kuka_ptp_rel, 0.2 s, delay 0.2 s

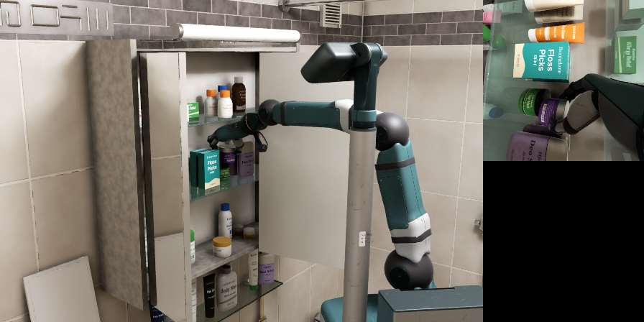R joints -44 6 86 25 -52, 522 417 322, 72 3 -70, 11 98 16, 51, tips 15 14 125, 21 77 125, 4 81 126. Torso joints 911. Camera -1052 516 623, 97 -9 -21, -9 -100 0

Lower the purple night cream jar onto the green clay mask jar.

PTP_REL {A1 -0.08, A2 0.37, A3 -0.22, A4 -0.14, A5 0.03}
GRIP(35.6)
SET_thumb({thumb_x 0.0, thumb_y -1.6, thumb_z 0.0})
